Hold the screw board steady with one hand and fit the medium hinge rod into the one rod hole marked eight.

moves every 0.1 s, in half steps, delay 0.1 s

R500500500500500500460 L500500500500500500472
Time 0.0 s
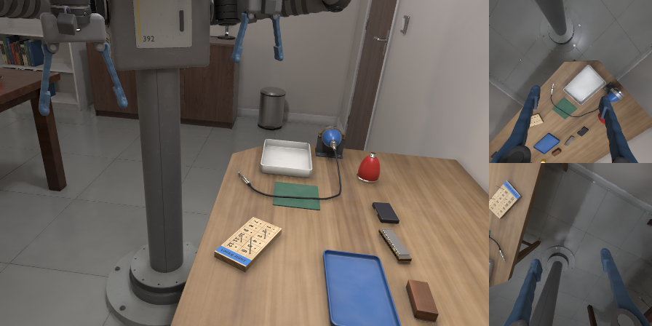C527 R426560419500600500411500454124e350512449 L512550511500600500589500546124e573505565

R511506497499498499460 L501508490501494501500
R530514496499494499460 L503520472503488503500
R554526491494490497460 L506536446507476504500
R578538487493484496460 L508552424509464506500
R593546486489482494460 L508562409511456508500
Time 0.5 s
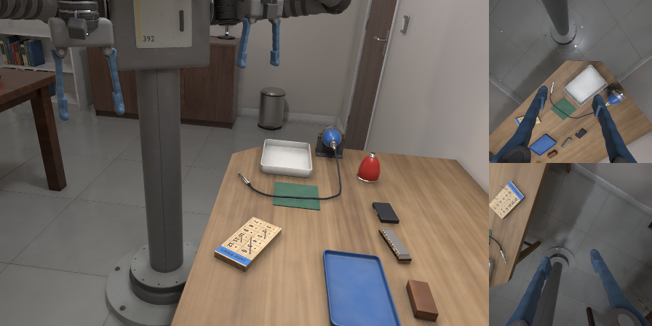C527 R433563418501600498413500450084e355514447 L513554505498600503583500555096e572508560

R602550483489480494460 L510568402511452508500
R603550484489480492460 L510570402510450510500
R603550484489480492500 L510568402510450510500
R599550486490480490500 L508568404509450511500
R599548486490478490460 L508566404507450513500
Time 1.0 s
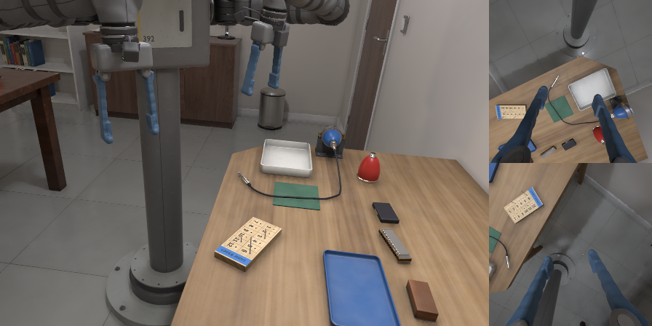C527 R452573415506600492421500439049e370522444 L515567486489599510561499579096e568517548

R596546486489478489466 L508564407506450514500e474562455
R593546486489478489500 L508560409504450513500e474562458
R590544486489480489500 L508558412504450513500
R588544486490480490500 L507556414503450514500
R586542487490480490500 L507556417503450514500
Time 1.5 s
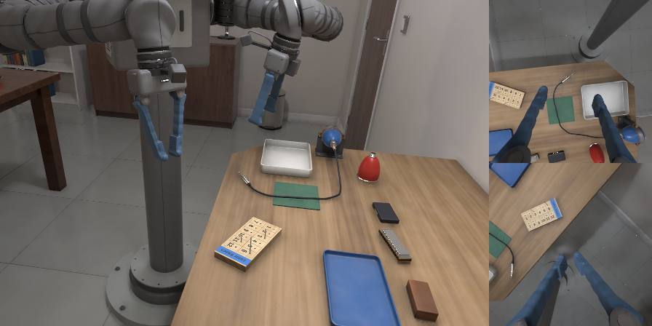C527 R470582412513598488430500429015e382530444 L516579468477597509532499595096e562527539

R583540487490478490500 L507554417501448516500
R581538487489478489500 L504550419500448514500
R578538487490478487500 L505548421499448516500
R575536487490480487500 L505546424499450516500
R574536488491480489500 L507546425496450516500
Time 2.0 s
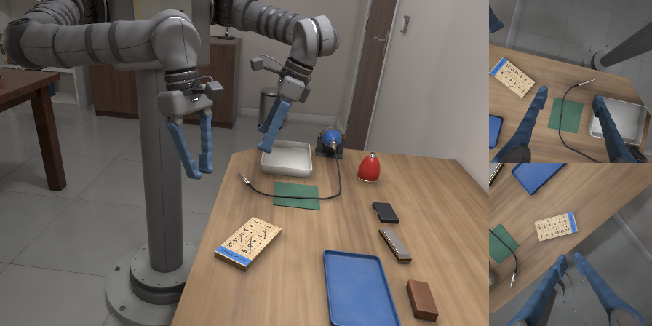C527 R486590410522596485441500419015e393537446 L517589453466594501499499600096e557537534

R571534488491480489500 L507542428496450516500
R569534490491480489500 L507540431494448514500
R566532490491480489500 L505538432493448516500
R564532490493478487500 L505538435493448516500
R559530491493478487500 L507536436492450514500e480558503
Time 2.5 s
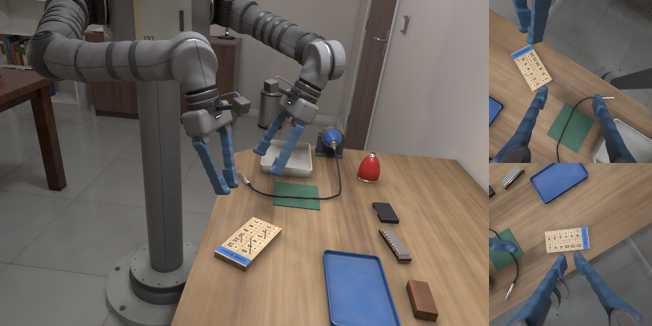C527 R499596408530594484453500412015e402543449 L518597440458590486466499594096e553546532

R558528490493478487500 L507534439492450514500
R557528494493480487500 L508532441490448513500
R555526493493480487500 L506530443490448513500
R552526493494480486500 L506528446489448511500
R548524491496480487500 L506524449486450511500
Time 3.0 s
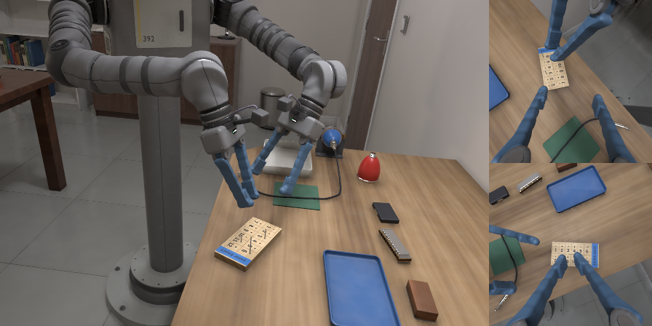C527 R510601406540590485466500406015e409547452 L519603428459585467436499577096e549556533

R544524496496482487500 L507522453487452510500
R538518496497484489500 L508518460489458509500
R531514497497486492500 L506514469490466507500
R521510496497490494500 L503510477492474506500
R514508500497492494500 L503506486494482503500
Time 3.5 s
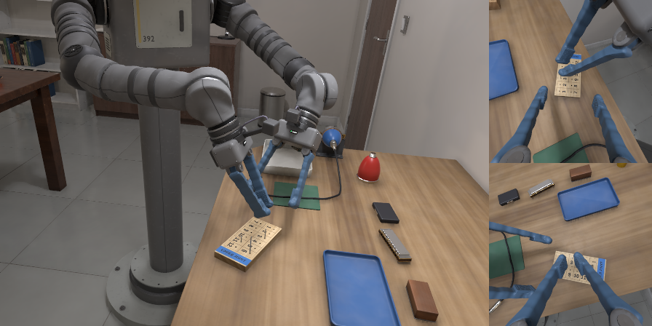C527 R517605405547588489476500403015e414549455 L521607421465580452419500559096e547563536

R507504499 L500504492
hold
R500500500500500500500
hold
hold
R501502499 L500502500
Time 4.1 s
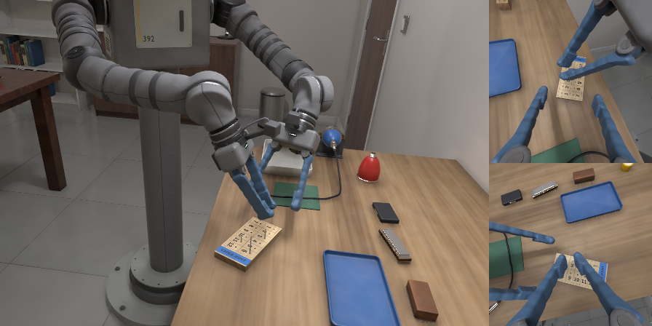C527 R518606405549587489478500402015e415549455 L521607420467579448416500554096e546565537

R506508497 L496516496
R510514496 L490532490
R510522496 L484552484
R507526499 L484562482
R501528499 L489562483
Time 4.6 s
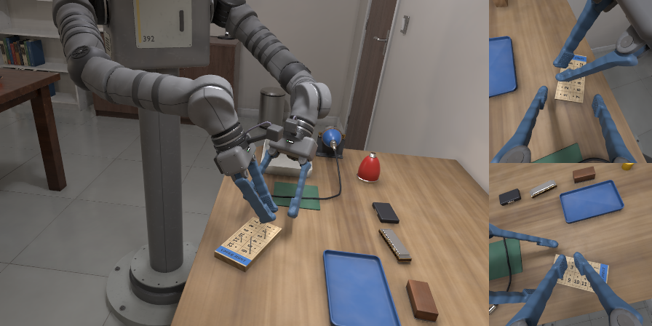C527 R520608405549587489478500402015e418550457 L519614418467579449416500554096e543567535

R500524500 L491552486
R500518500 L496538490
L497528494
R501506499
hold
